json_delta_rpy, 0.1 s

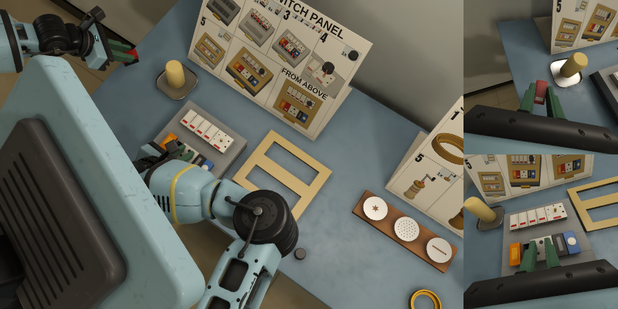R 478 62 71, 72 -3 -69, -5 -100 0, 16. L 606 347 86, 56 -35 -75, -53 -85 0, 21. Base. Camera 247 -248 1082, 27 20 -94, 58 -82 -1

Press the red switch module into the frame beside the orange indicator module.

{"right": {"position": {"x": 0.0, "y": -0.2, "z": 7.9}, "rotation": {"roll": 0.0, "pitch": 0.2, "yaw": 0.0}}, "left": {"position": {"x": -1.2, "y": -3.2, "z": 5.2}, "rotation": {"roll": 0.0, "pitch": -0.1, "yaw": 0.7}, "grip": 0.00}}
